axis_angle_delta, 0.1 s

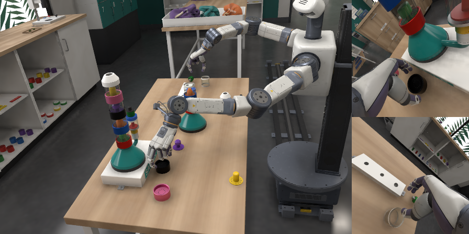R 661 0 105, 0 0 -100, 98 20 0, 52, tips 15 13 124, 24 80 126, 7 80 126, -10 40 66, -22 39 59. L 555 785 50, 0 0 -100, -37 -93 0, 72, tips 15 -3 124, 24 -90 125, 6 -90 125, -10 -40 66, -21 -39 60. Camera 95 1601 756, 37 -79 -49, -93 -37 -10

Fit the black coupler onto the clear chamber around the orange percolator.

right position: 0.0 0.0 0.0; gripper: 5.2; thumb: 0.0 0.0 0.0; index: 0.0 0.1 0.0; middle: 0.0 0.0 0.0; ring: 0.0 0.0 0.0; little: 0.0 0.0 0.0
left position: 0.0 0.0 -0.2; gripper: 7.0; thumb: 0.0 -0.1 0.0; index: 0.0 0.1 0.0; middle: 0.0 0.1 0.0; ring: 0.0 0.0 0.0; little: 0.0 0.0 0.0
